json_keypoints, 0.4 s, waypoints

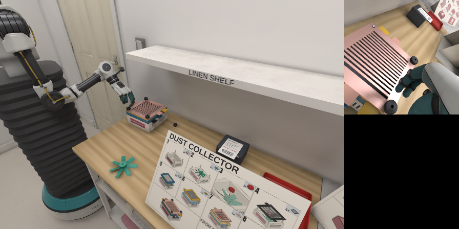R 371 -369 141, -1 0 -100, 33 -94 0, 39, tips 15 20 124, 24 73 125, 6 74 125, -10 40 66, -22 40 59. Base. Camera -13 -1216 647, 55 63 -55, 75 -66 -1
{"arm": {"points": [371.3, -368.6, 261.1, 361.0, -341.1, 141.1, 380.4, -396.8, 141.1], "thumb": [14.6, 19.8, 124.1], "index": [24.1, 73.5, 125.3], "middle": [5.9, 74.1, 125.4], "ring": [-9.8, 40.5, 66.1], "little": [-21.6, 39.5, 58.9]}, "base": [0.0, 0.0, 0.000]}

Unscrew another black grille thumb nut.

{"arm": {"points": [370.2, -368.5, 246.7, 361.0, -341.4, 126.5, 379.8, -396.6, 126.8], "thumb": [14.6, 20.8, 124.2], "middle": [5.9, 73.9, 124.7], "ring": [-9.8, 40.6, 66.2], "little": [-21.6, 39.6, 58.8]}}
